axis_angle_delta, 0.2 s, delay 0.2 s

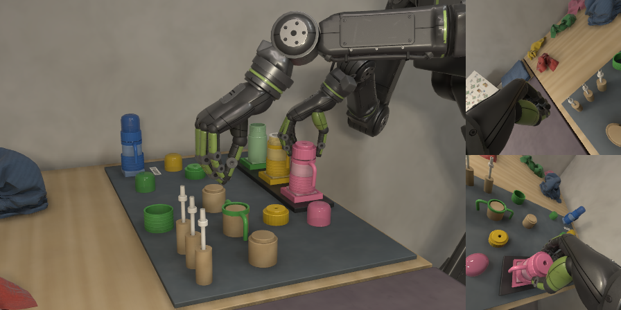R 373 -145 132, 0 -2 -100, 87 -50 1, 46, tips 15 14 124, 21 76 125, 3 74 125, -13 68 122, -28 69 110. L 680 178 216, 0 -1 -100, -98 17 0, 0, tips 15 -41 124, 22 -51 126, 4 -50 125, -12 -51 121, -28 -53 110. Base. Camera 939 912 470, -34 -90 -28, -94 35 -1

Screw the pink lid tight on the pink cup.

right position: 0.0 -0.1 0.1; rotation: -0.08 1.00 0.00 0.1; gripper: 3.2; thumb: 0.4 4.0 -1.2; index: -0.1 -2.4 -0.6; middle: 0.1 -1.4 -0.4; ring: 0.0 0.0 0.0; little: 0.0 0.0 0.0
left position: 0.0 0.0 0.0; rotation: 0.94 0.29 0.20 0.1; gripper: 0.0; thumb: 0.0 -0.4 -0.1; index: 0.0 0.3 -0.1; middle: 0.0 0.0 0.0; ring: 0.0 0.0 0.0; little: 0.0 0.0 0.0
base: 0.0 0.0 0.0
